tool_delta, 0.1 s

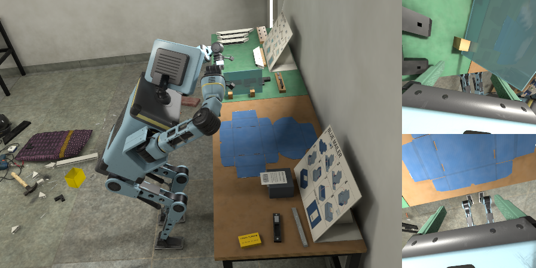R -48 1099 1568, 1 100 0, -1 0 -100, 110. L -17 1223 2035, 5 81 -58, 3 -59 -81, 106. Base. Camera 1326, -8 63 78, 99 12 0

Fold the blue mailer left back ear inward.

R506501503500499500500 L523508528497498499504 B500500500
